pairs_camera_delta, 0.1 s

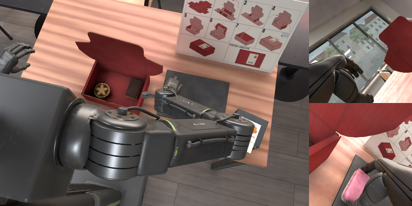R 59 -46 1049, 1 30 95, 37 -89 27, 81, tips 12 -9 104, 20 87 105, 5 88 105, -8 34 55, -18 33 50. L -432 -155 888, 40 -36 84, -46 72 52, 48, tips 13 -9 104, 17 -69 106, 3 -70 105, -10 -70 102, -23 -72 92. Base. Camera 1812, -1 -30 -95

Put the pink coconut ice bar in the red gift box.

R: position x=+0 y=+0 z=+0 thumb thumb_x=+0 thumb_y=+4 thumb_z=+1 index index_x=+0 index_y=-2 index_z=+0 middle middle_x=+0 middle_y=-3 middle_z=+0 ring ring_x=+0 ring_y=+0 ring_z=+0 little little_x=+0 little_y=+0 little_z=+0 | L: position x=+0 y=+0 z=+0 rotation rx=+0.0 ry=+0.1 rz=+0.0 grip=-1 thumb thumb_x=+0 thumb_y=-1 thumb_z=+0 middle middle_x=+0 middle_y=+1 middle_z=+0 ring ring_x=+0 ring_y=+0 ring_z=+0 little little_x=+0 little_y=+1 little_z=+0 | base forward=+0 left=+0 turn_left=+0.0
